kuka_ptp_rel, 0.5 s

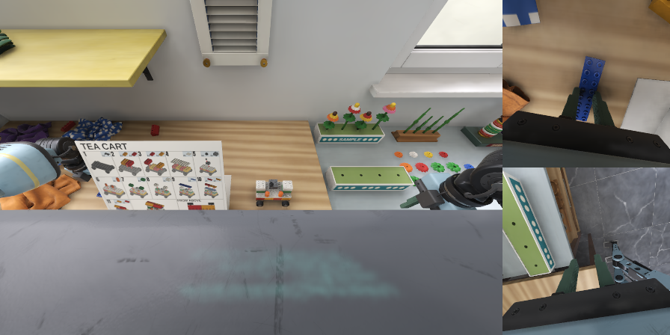R joints 108 100 -110 133 -101 79 -56, 261 -438 172, 0 1 -100, -100 -1 0, 30. L joints 67 64 -77 60 -94 65 -12, 442 592 18, 0 0 -100, -13 -99 0, 25. Torso joints 494. Base. Head 0 57. Camera 114 0 625, 55 0 -84, 0 -100 0

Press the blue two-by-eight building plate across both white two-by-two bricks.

R: PTP_REL {A1 -0.01, A2 0.17, A3 0.00, A4 0.10, A5 -0.04, A6 -0.01, A7 -0.06}
L: PTP_REL {A1 0.64, A2 3.62, A3 0.77, A4 4.42, A5 1.03, A6 1.88, A7 0.48}
L: GRIP(9.7)
